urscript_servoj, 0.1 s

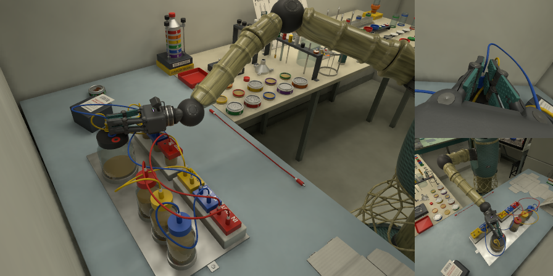R joints 111 26 47 80 -12 40 136, 1107 -138 198, 99 17 1, 17 -99 1, 11. Torso joints 523. Camera 929 621 737, -10 -77 -63, -99 12 1
servoj([1.9444, 0.4620, 0.8160, 1.4007, -0.2087, 0.6967, 2.3695])
rq_move(230)
set_torso([0.523])

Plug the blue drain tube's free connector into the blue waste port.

servoj([1.9432, 0.4635, 0.8189, 1.4003, -0.2158, 0.7007, 2.3718])
rq_move(254)
